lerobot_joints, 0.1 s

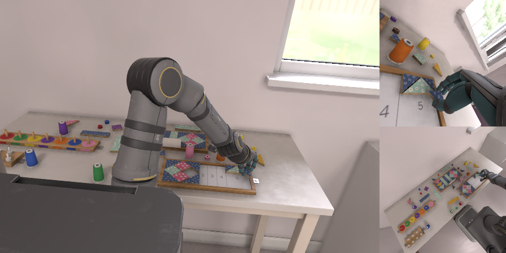R joints 1 19 -40 125 -29 -10 40, 425 -296 39, 14 -15 -98, 71 -68 21, 19, tips 13 23 104, 20 54 106, 5 56 105. Torso joints 452. Base. Camera -311 -109 567, 89 2 -46, 6 -100 7
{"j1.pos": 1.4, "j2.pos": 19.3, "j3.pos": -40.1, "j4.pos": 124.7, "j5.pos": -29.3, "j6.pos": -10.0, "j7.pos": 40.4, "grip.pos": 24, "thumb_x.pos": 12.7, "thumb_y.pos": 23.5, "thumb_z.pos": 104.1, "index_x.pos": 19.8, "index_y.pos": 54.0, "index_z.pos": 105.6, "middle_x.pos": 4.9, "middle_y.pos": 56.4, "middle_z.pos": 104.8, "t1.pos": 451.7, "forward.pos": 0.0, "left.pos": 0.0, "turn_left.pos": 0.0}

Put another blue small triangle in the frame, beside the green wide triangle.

{"j1.pos": 0.1, "j2.pos": 20.4, "j3.pos": -41.6, "j4.pos": 125.6, "j5.pos": -27.6, "j6.pos": -12.0, "j7.pos": 39.8, "grip.pos": 5, "thumb_x.pos": 12.7, "thumb_y.pos": 27.0, "thumb_z.pos": 103.7, "index_x.pos": 19.3, "index_y.pos": 51.8, "index_z.pos": 105.0, "middle_x.pos": 4.9, "middle_y.pos": 55.6, "middle_z.pos": 104.5, "t1.pos": 451.7, "forward.pos": 0.0, "left.pos": 0.0, "turn_left.pos": 0.0}
